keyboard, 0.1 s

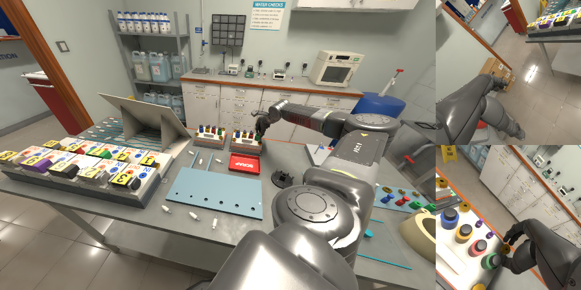R 254 463 683, 0 100 0, -5 0 100, 28, tips 12 25 123, 24 68 125, 6 69 125, -9 41 60, -21 40 55. L -534 151 -310, 0 100 0, 75 0 -67, 96, tips 15 12 123, 21 -106 124, 4 -106 125, -13 -107 122, -28 -104 102. Base. Head -48 38. Camera 538, 2 63 77, 100 -3 0

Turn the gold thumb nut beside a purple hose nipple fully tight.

R> little -1 0 1
